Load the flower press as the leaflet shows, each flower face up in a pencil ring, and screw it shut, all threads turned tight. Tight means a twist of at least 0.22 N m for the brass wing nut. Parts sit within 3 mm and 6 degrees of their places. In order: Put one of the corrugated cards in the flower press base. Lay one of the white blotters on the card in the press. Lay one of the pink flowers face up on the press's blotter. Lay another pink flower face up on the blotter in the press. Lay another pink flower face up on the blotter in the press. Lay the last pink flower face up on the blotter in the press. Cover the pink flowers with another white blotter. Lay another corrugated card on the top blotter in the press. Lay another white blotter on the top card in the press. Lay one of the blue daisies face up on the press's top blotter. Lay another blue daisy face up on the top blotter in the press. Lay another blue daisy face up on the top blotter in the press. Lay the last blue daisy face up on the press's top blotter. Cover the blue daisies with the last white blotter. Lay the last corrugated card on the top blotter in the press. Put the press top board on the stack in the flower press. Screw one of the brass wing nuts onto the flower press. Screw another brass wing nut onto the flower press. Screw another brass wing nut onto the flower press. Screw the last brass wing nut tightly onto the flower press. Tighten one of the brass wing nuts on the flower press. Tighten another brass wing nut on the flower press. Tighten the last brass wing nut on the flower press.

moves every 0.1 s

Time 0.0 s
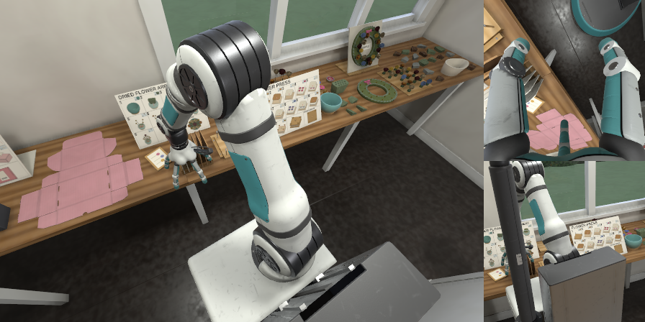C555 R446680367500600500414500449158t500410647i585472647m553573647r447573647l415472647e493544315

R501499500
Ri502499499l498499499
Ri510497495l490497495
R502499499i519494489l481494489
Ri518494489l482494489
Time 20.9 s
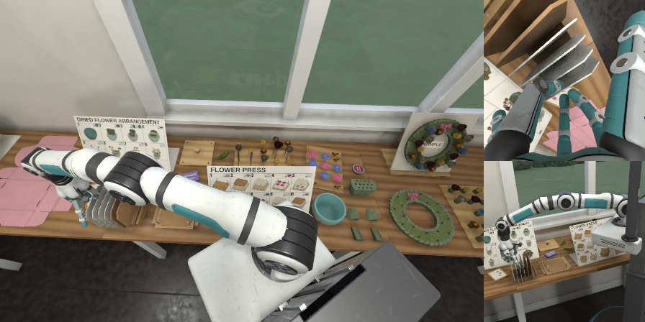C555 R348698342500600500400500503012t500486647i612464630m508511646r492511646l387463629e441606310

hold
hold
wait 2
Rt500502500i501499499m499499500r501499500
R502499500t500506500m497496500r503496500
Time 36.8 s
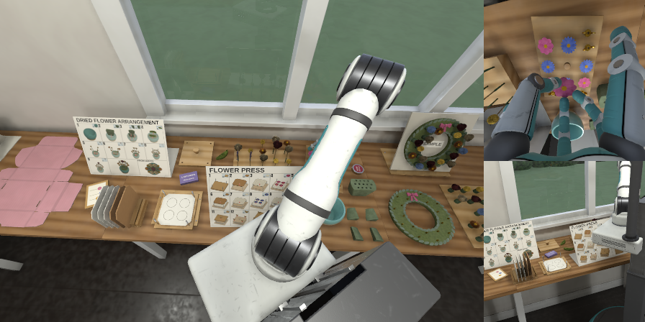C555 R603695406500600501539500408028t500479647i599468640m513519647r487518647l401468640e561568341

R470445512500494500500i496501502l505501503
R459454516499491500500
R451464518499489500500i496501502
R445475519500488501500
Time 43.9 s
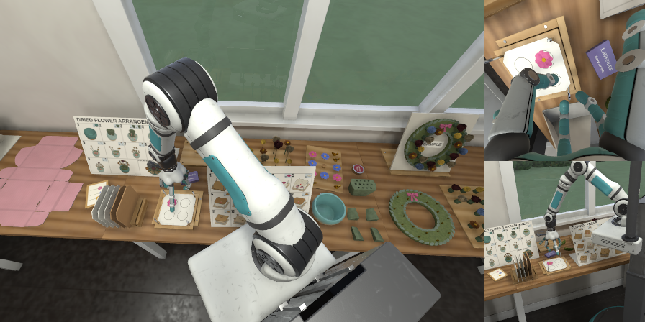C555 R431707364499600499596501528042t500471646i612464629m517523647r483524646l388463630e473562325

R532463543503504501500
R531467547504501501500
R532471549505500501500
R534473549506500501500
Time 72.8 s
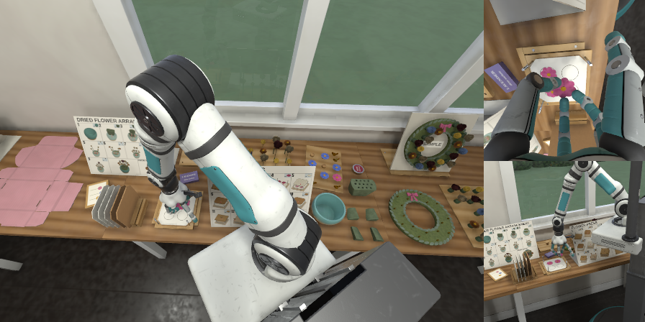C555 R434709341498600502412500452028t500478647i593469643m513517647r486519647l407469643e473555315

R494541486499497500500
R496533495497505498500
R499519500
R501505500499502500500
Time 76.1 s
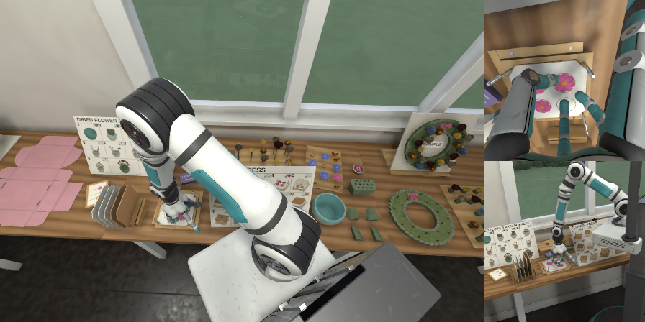C555 R433722337501600500412501453040t500471646i613463629m517523646r483523647l388463630e465564318

R513447514498495497500
R513442518499493498500
R512441521500492499500
R511442525501491500500
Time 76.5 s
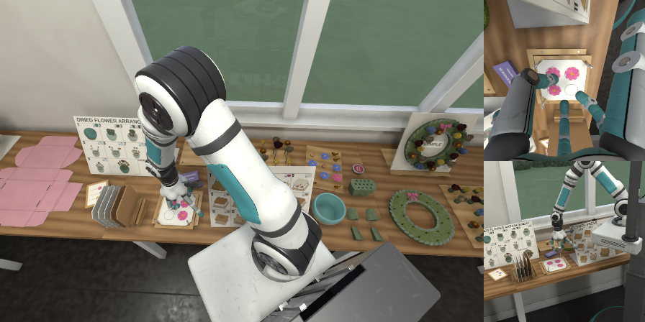C555 R438699345503600499417502444042t500471646i613463629m517523646r483524647l387463629e480549313

R512443527502490500500
R516445529504490500500
R521447531504491500500
R527451531504492499500
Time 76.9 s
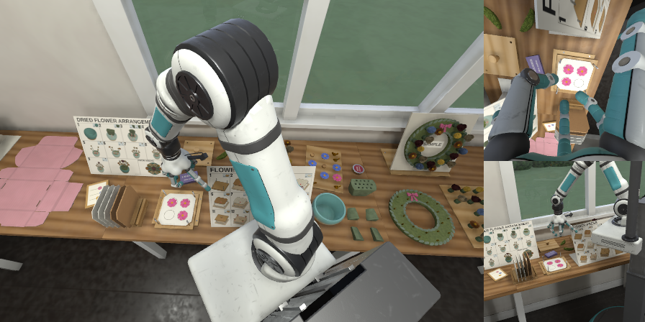C555 R444675357502600504426504433042t500471646i613463629m517523646r483524647l387463629e496539306

R533455531505493498500
R540461531504494497500
R545466529503495496500
R551472527503497495500
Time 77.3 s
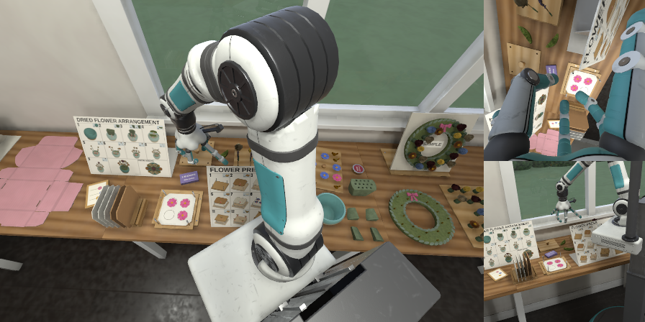C555 R460658371504599510433510427042t500471646i613463629m517523646r483524647l387463629e508535300

R555478524502499494500
R559484521500500493500
R561489518499502493500
R563494515498503494500
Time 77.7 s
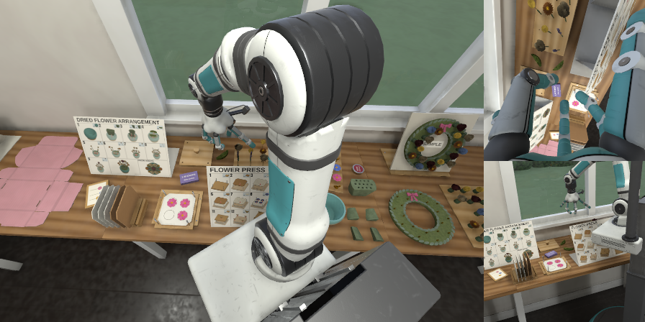C555 R485650380512599510434516427042t500471646i613463629m517523646r483524647l387463629e515533297

R564498511497504494500
R564502509496505494500
R564505507495506495500
R564509505495508496500
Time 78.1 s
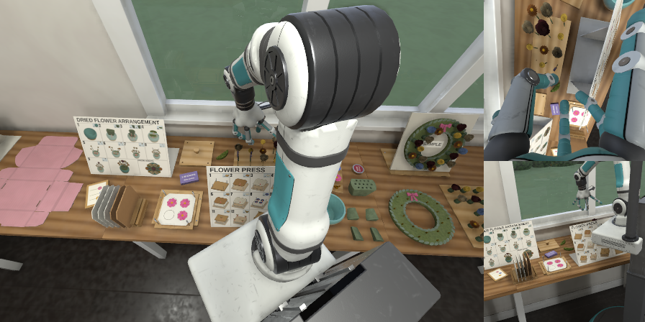C555 R512650384520598503430516430042t500471646i613463629m517523646r483524647l387463629e519533299

R563513504495509497500
R562517503495509498500
R562520503495510498500
R561524504496510499500
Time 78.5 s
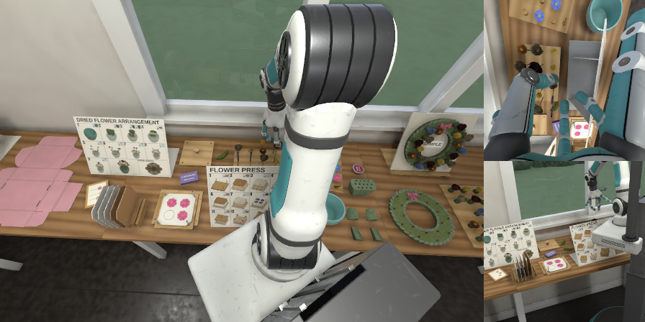C555 R539657385521597492421512440042t500471646i613463629m517523646r483524647l387463629e523536308

R559528505496511501500
R558531506498512502500
R556533506499512502500
R554536507501512502500
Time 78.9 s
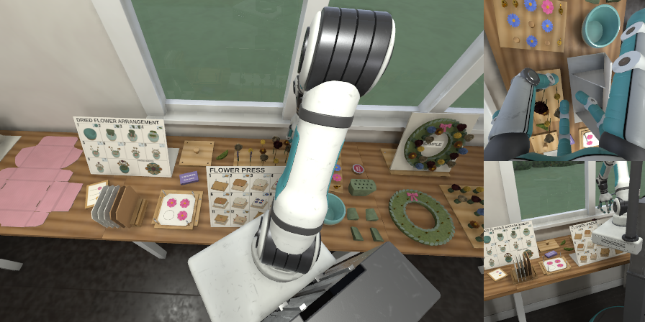C555 R563670387516597485412507453042t500471646i613463629m517523646r483524647l387463629e533542322

R552539508502512502500
R550541508503512502500
R548543508504512502500
R546544507506513502500
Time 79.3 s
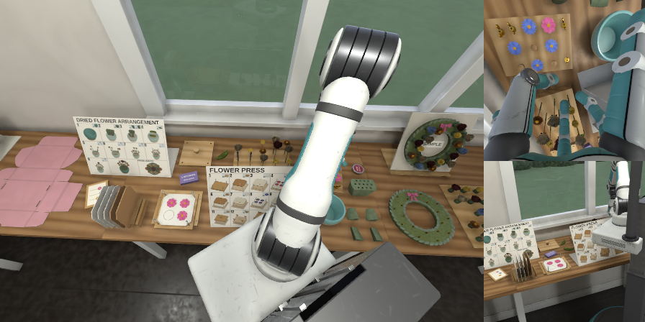C555 R582684390510598485405505468042t500471646i613463629m517523646r483524647l387463629e547554334

R545546505506514502500
R545547501507515501500
R543548498507516501500
R540547493507518501500
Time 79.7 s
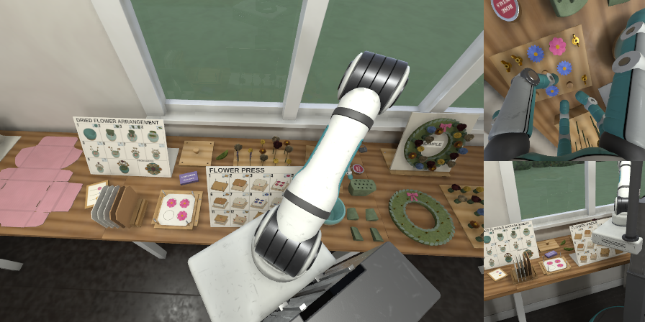C555 R604707392504600493400503492042t500471646i613463629m517523646r483524647l387463629e563568340

R537545488507518501500
R529537485506516501500
R520527485504513501500
R510514490502508501500
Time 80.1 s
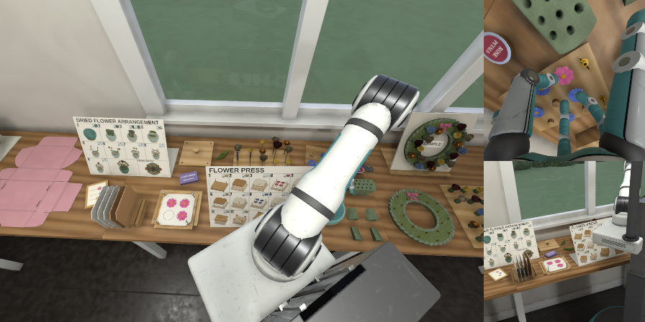C555 R616723387500600499401500515042t500471646i613463629m517523646r483524647l387463629e574579340

hold
hold
hold
hold
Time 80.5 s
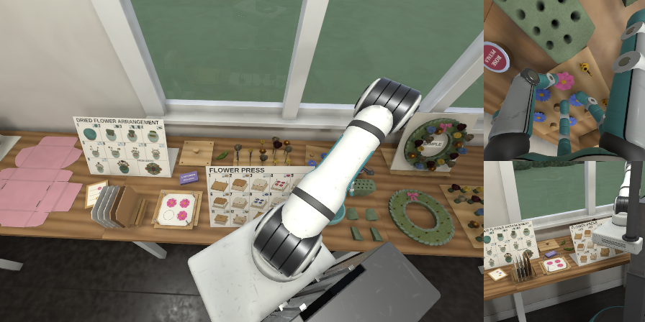C555 R617724386500600500402500518042t500471646i613463629m517523646r483524647l387463629e575580340

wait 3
R499500499
R498500499
hold
hold
R499499499
hold
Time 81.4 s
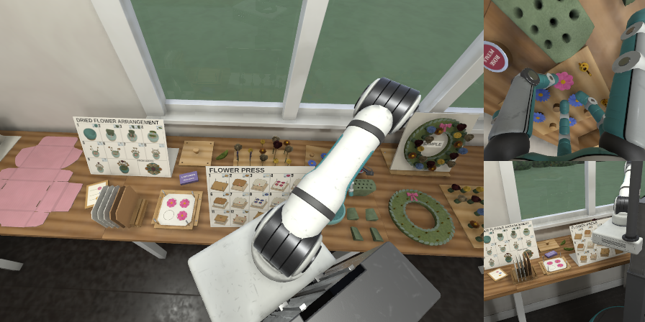C555 R617724386500600500402500518042t500471646i613463629m517523646r483524647l387463629e575580340

R499500499
R500505500
R500510500
R500512500
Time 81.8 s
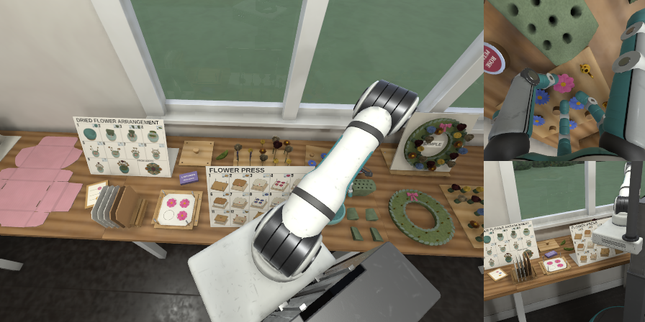C555 R617726386500600500402500518042t500471646i613463629m517523646r483524647l387463629e576582340

R500511500
R500506500
hold
R499499499
hold
Rt500501500m499499500r501498500
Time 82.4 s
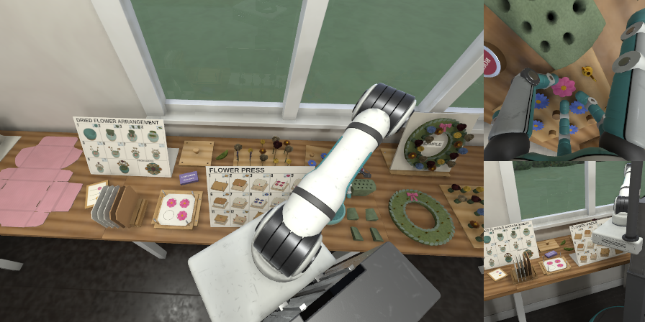C555 R617730386500600500402500518042t500471646i613463629m517523646r483524647l387463629e576585341

R500500499t500505500m497496500r503495500
R500502499t500508500m495494500r505493500
Rt500510500m497496500r503495500
Rt500505500m497496500r504495500
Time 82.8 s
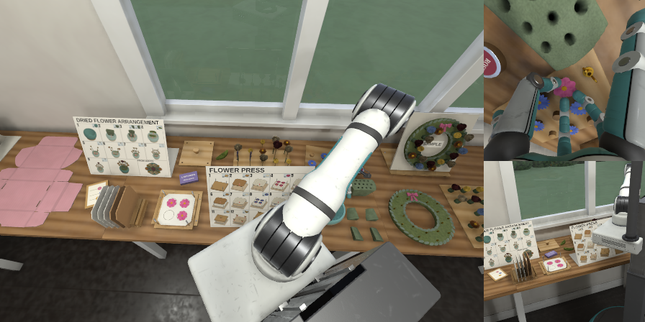C555 R617730386500600500402500518029t500479647i613463629m514519647r487519647l387463629e577585341

Rm497496500
Rt500503498m498498499r502497498l501500501
Rt500506497i496501503m497496497r503495497l506502505
R499499500500500499500i493502506
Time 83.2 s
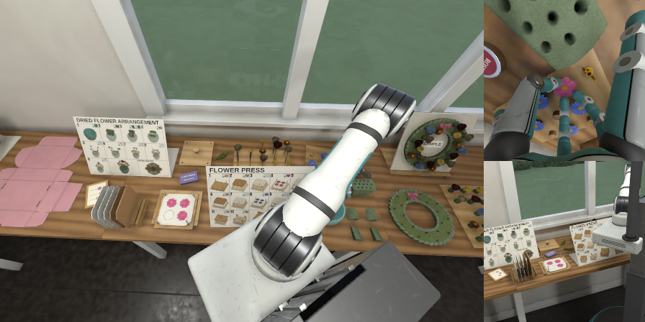C555 R617730386500600500402500518028t500478647i610464631m513518647r487518647l390464632e577585341

R496490504501502499500l506502505
R492478510503506498500i494502505l506502505
R483466521506510496500i494502505l506502505
R473459529509513495500i494502505l506502504
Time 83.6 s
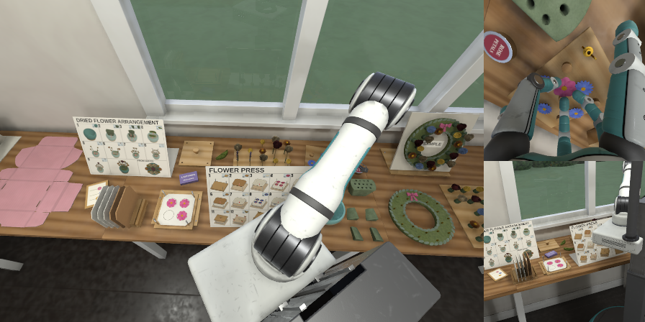C555 R612719393505600507404503528028t500478647i603466637m513518647r487518647l397467637e571578341

R466454529509510496500i495502504l506502504
R462451523507506496500i498501501l505502503
R458451516505502497500i501500499l506502503
R455452511505498497500i501500499
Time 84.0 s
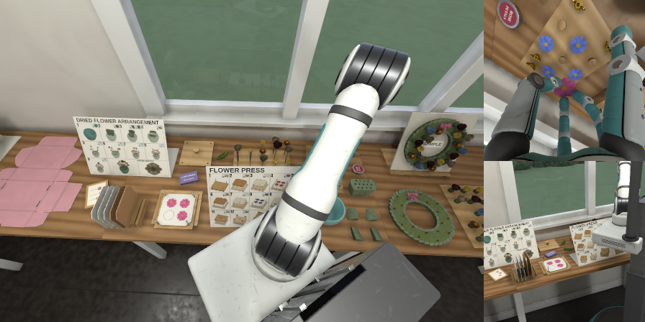C555 R596699403512598516407505536028t500478647i601467639m513518647r487518647l404469642e557561337

R452455508504494497500i498501501l504501502
R450457505503492496500
R447460503503489496500i496501502
R444464501502487496500i496501502
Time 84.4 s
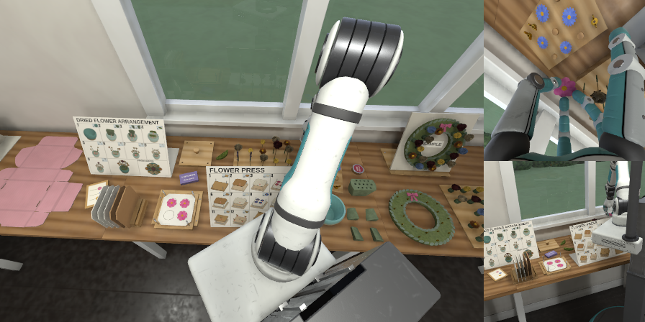C555 R574681406515596523403510523028t500478647i597469641m513518647r487518647l407470643e541547328

R442468500502485496500
R441472500502483495500i497501502
R439476500502481495500
R437481501502480495500
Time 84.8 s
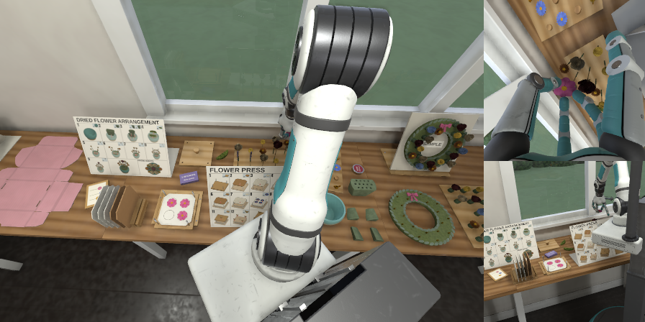C555 R548669407516594530402518498028t500478647i594470643m513518647r487518647l407470643e529539317

R436485503503480496500
R436489504503480497500
R436494504502480497500
R435497504502480497500
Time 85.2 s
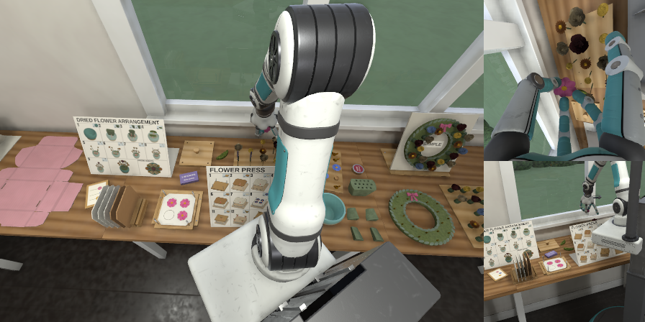C555 R523665408513592537407524474028t500478647i594470643m513518647r487518647l407470643e520537312

R435501504503482499500
R435504503503483500500
R435506501502484500500
R436508498501485501500
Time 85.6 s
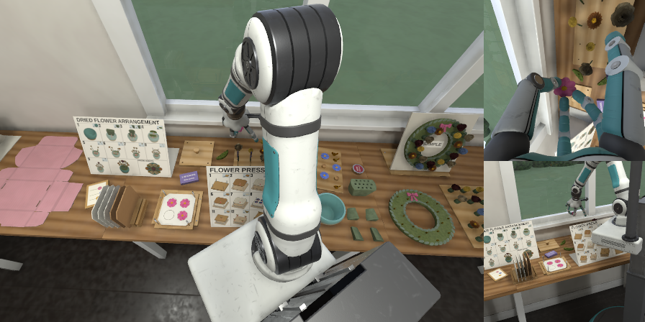C555 R494666410505590543417528452028t500478647i594470643m513518647r487518647l407470643e513538314

R436511496501487502500
R437513494501489503500
R438515491500490503500
R439517488499492504500
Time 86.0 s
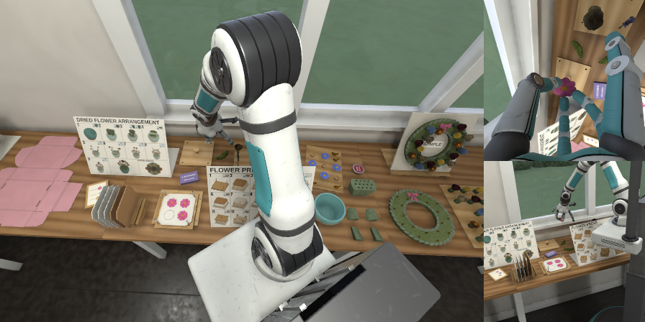C555 R463673407494590543427526437028t500478647i594470643m513518647r487518647l407470643e503542318

R441520484498494504500
R443522480497496504500
R445524477496498505500
R448526473495501506500
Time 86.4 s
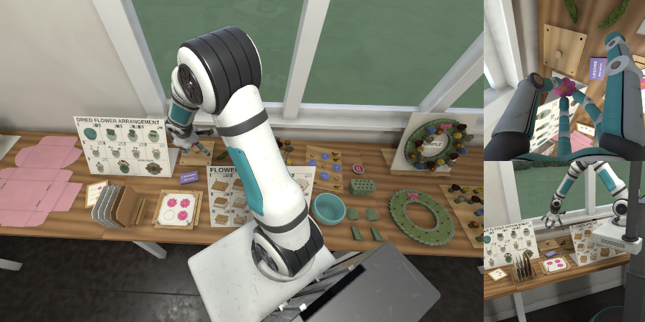C555 R441681399488591539429520433028t500478647i594470643m513518647r487518647l407470643e491548322

R452528468494506506500
R457530464492510506500
R466530460490516505500
R476528458489521504500
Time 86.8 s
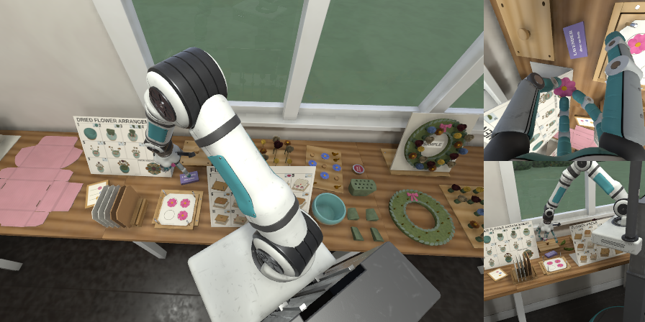C555 R420696382487595530415505447028t500478647i594470643m513518647r487518647l407470643e478556322

R487523459488524504500
R497519462488525503500
R503516464489526501500
R506514464489526500500
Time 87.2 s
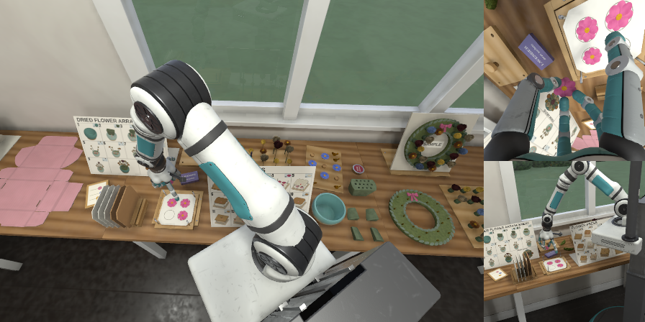C555 R418705365494598518402497483028t500478647i594470643m513518647r487518647l407470643e471559320

R507515461489526499500
R506519458490525498500
R502526456491523498500
R498532456492519499500
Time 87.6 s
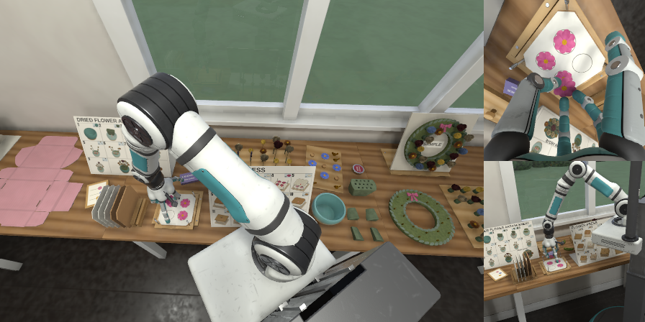C555 R420713349500600506401499516028t500478647i594470643m513518647r487518647l407470643e465563317

R495532464494512500500
R494526474496506500500
R497514487
R500504496
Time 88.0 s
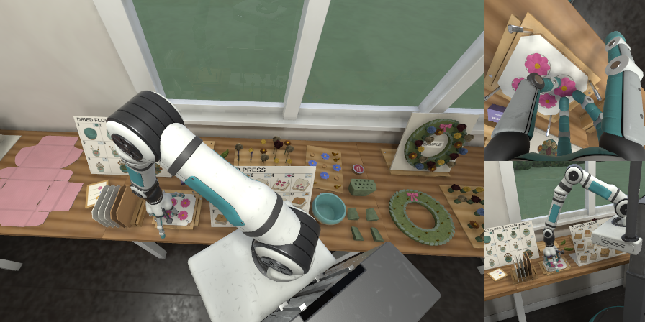C555 R418724337501600500404501528028t500478647i594470643m513518647r487518647l407470643e458570316

hold
hold
hold
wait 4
R502498500
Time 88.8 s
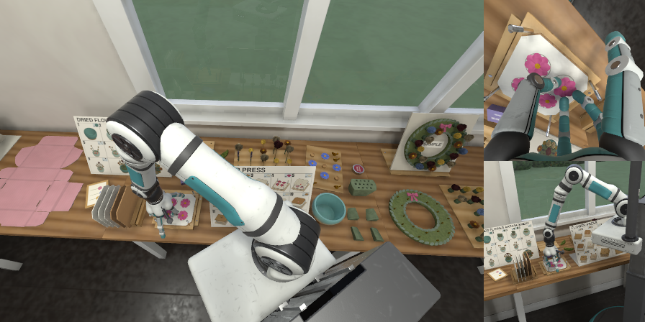C555 R418724337501600500404501528028t500478647i594470643m513518647r487518647l407470643e458571316

R503498500
hold
hold
hold
R500503501
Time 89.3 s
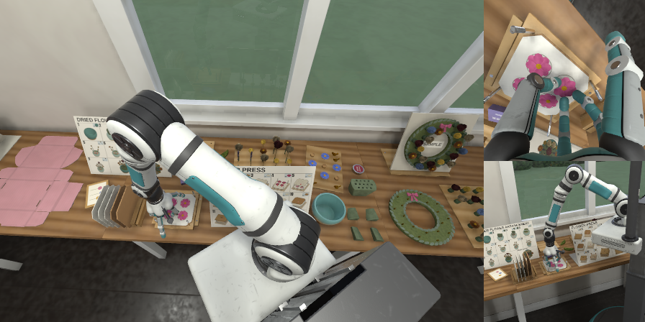C555 R418724337501600500404501528028t500478647i594470643m513518647r487518647l407470643e458570316

R500507502500500501500
R501509501
R501507501
R501504500
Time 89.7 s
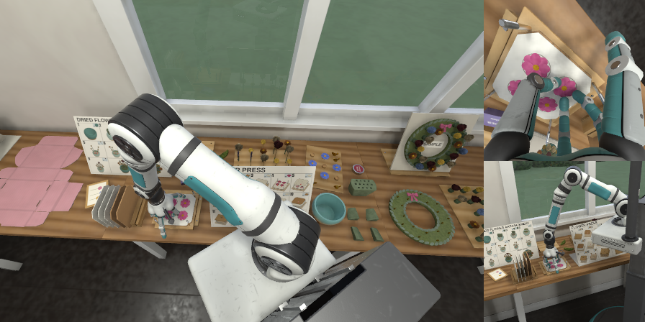C555 R418728338500600500404500528028t500478647i594470643m513518647r487518647l407470643e457573317

hold
hold
hold
R500500500t500505497i502499499m498497498r503496497l498499499
Rt500500498i509497494m500500499r500500498l491497495
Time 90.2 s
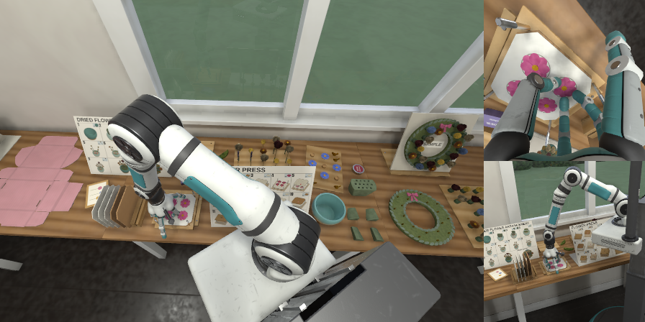C555 R417729338500600500404500528028t500478647i595469643m513518647r487518647l406469642e457574317

R500500499t500495499i516495489m502503499r498504499l487496492
Rt500494500i515495488m503504500r497505500l485495489
Ri511496491m503504501r497505501l488496490
R501496500t500501501m500500501r500499501
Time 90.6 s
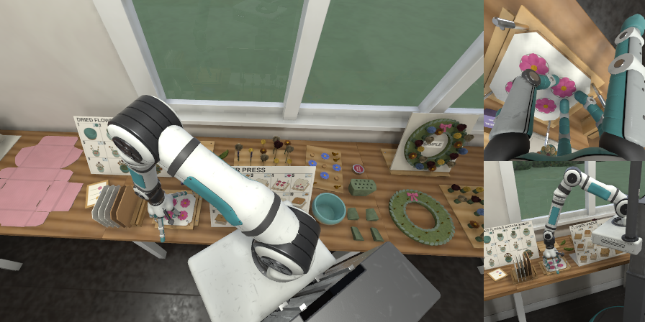C555 R417729338500600500404500528038t500473646i610464632m516522646r484522647l390464631e457574317

R502485500t500506500m497495500r504495500
R501471500t500509500m494492500r506491500
R499455500t500511500m493491500
R494443500500499500500t500505500m497496500
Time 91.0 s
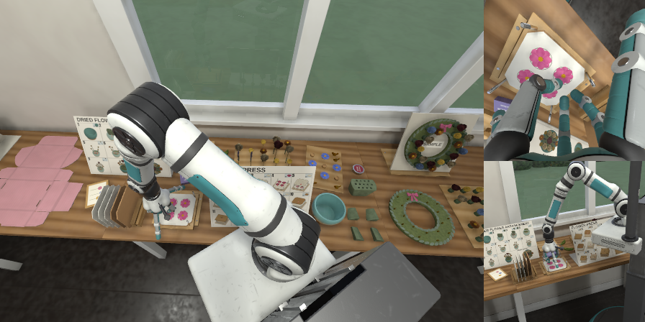C555 R417714338500600500404500527019t500483647i612463630m510514647r489514647l388463629e462565314

R486440501500498500500t500504500m497496500r503496500
R476442502500497500500t500503498m498497498r503496498l501500501
R463451503500495499500t500501500m499499500r501499500l499500500
R452461503500494499500t500502499m499498499r501498499l500500501
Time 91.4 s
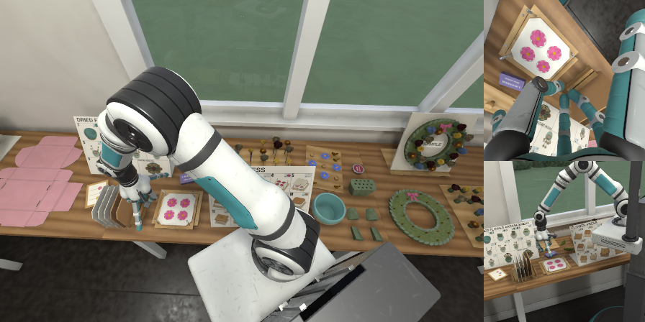C555 R403691339500600501402500522012t500486646i612463630m509512646r492511646l387463629e469555308

R443475503500493500500t500504498i498501502m497496498r503497498l504502504
R439486503500492500500t500499500i500500499m499500500r501500500l501500501
R438495504500493500500t500499502i501500499m500501501r499501501l499500498
R439499505500494501500t500498502
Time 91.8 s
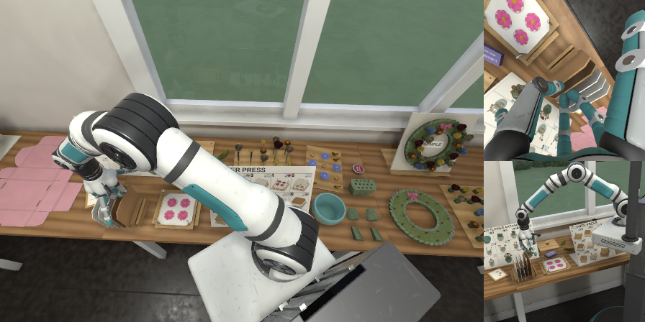C555 R377686341501600500401501511011t500486647i612463630m508511646r492511646l390464631e458566308

R445502504500494501500l497499497
R451503502500495501500l498499498
R461506501500496501500
R473511501500497501500l496499496
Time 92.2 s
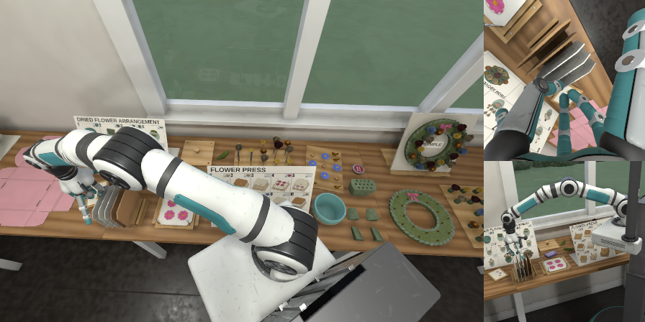C555 R358688342501600500400501505012t500486647i613463629m508511647r492511647l390464632e447586310

R486510500
hold
hold
R502498500
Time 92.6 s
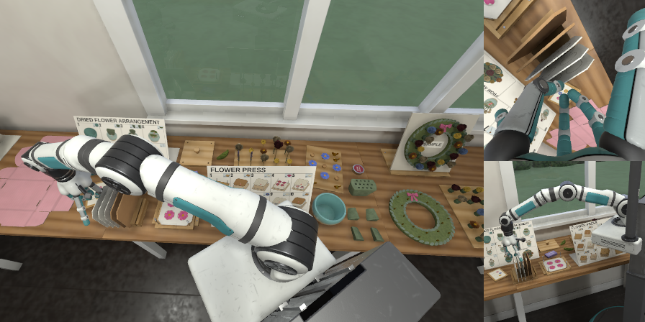C555 R354691342500600500400500503012t500486647i613463629m508511647r492511647l389464631e445591310

hold
hold
hold
R500507500
R500515500500500501500
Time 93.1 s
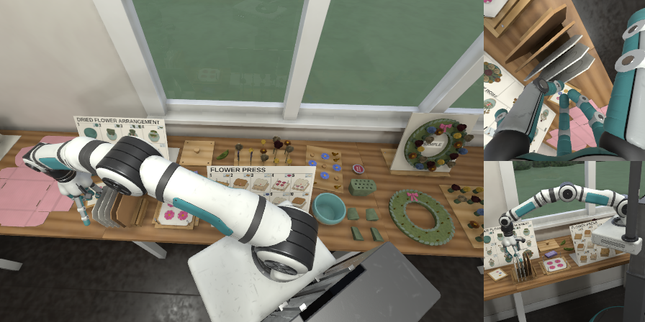C555 R354693342500600500400500503012t500486647i613463629m508511647r492511647l389464631e444593310

R500519500
R501516500
R502509500
hold
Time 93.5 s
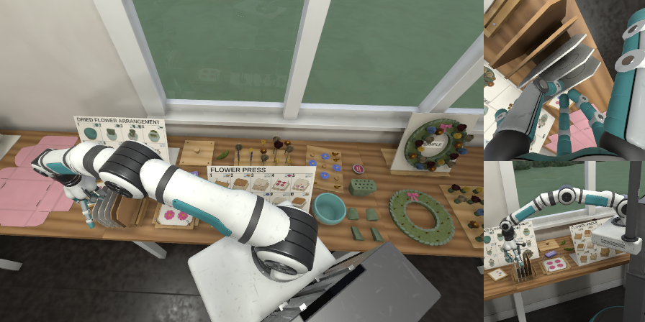C555 R354699342500600500400500503012t500486647i613463629m508511647r492511647l389464631e443597311

hold
hold
R501499499t500502500m499498500r501499500l498499498
R501500499t500505500m497495500r503496500
Rt500505500
